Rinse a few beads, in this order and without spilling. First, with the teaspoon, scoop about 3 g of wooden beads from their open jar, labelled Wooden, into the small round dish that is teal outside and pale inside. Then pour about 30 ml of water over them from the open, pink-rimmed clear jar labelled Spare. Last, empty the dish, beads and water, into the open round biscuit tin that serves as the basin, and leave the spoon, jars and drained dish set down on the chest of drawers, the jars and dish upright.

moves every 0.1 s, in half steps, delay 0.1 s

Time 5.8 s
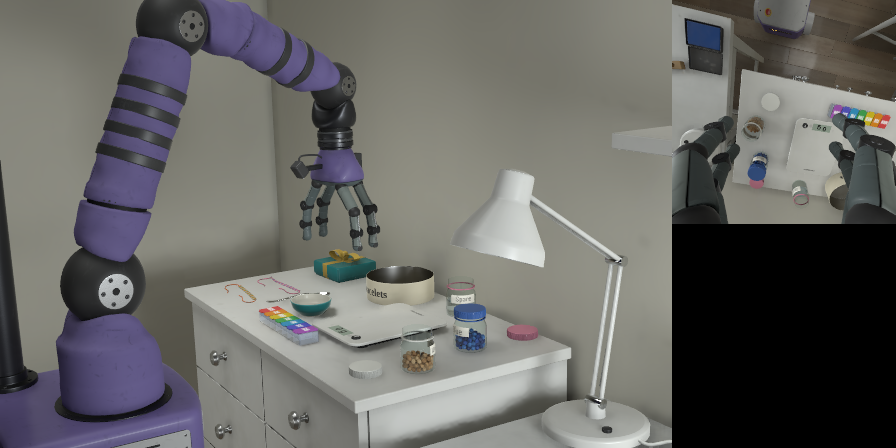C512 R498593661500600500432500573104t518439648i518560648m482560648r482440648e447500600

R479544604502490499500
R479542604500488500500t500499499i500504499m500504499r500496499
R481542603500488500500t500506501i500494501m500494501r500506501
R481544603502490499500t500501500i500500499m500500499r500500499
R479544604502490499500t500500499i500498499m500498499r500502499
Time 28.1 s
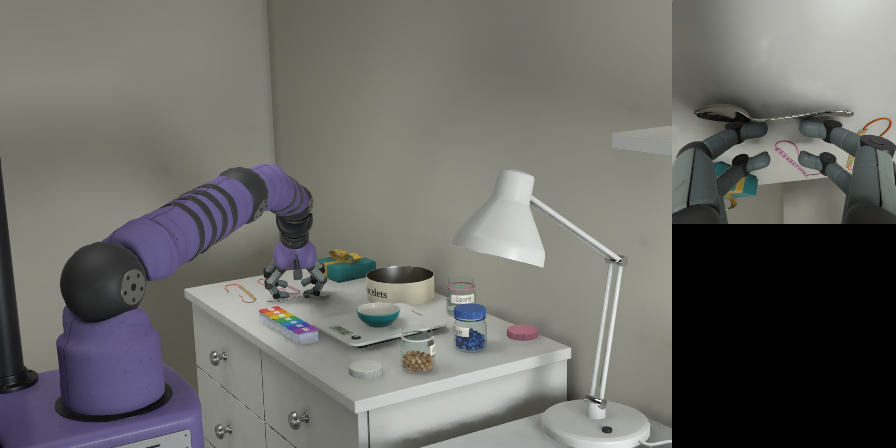C512 R473646765495589545401500487030t519477631i518523630m482522630r482477630e459568658

R499500464
R499500464
R497498465
R498496467
R500492472
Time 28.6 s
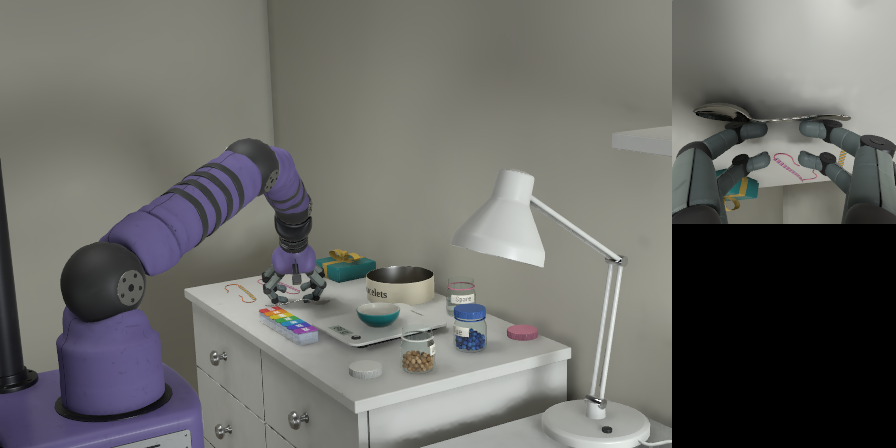C512 R473646756495589545401500487030t519477631i518523630m482522630r482477630e464556652

R498488484
R498480494
R500478500
R501484502
R499492503
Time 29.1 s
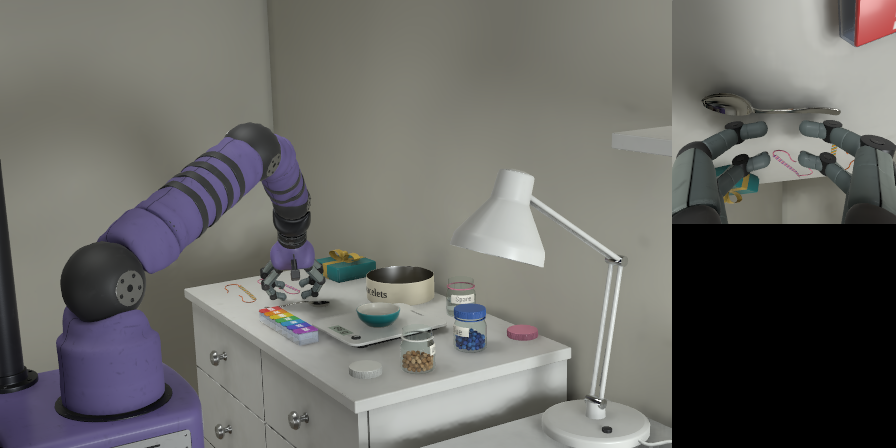C512 R473642753495589545401500487030t519477631i518523630m482522630r482477630e464552650

R498496501
hold
hold
R500496500
R499490498501502502500
